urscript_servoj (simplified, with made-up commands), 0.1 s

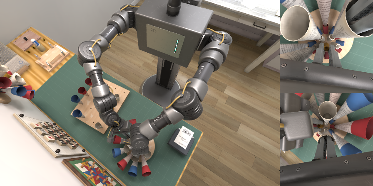R joints 101 1 -120 65 -35 24 -40, 657 53 143, 13 48 -87, 51 -79 -36, 5. L joints 97 1 -128 47 -60 34 54, 675 124 83, 0 -10 -99, -100 -2 0, 15. Torso joints 714. Base. Camera 665 190 925, -32 -25 -91, -49 87 -7
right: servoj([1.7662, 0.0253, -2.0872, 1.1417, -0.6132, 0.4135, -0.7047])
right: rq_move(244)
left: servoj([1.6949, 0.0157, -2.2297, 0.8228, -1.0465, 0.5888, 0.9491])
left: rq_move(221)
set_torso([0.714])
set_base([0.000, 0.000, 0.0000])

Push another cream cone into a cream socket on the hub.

right: servoj([1.7520, 0.0112, -2.0916, 1.1195, -0.6084, 0.4143, -0.7089])
right: rq_move(236)
left: servoj([1.6945, 0.0142, -2.2310, 0.8202, -1.0462, 0.5907, 0.9484])
left: rq_move(233)
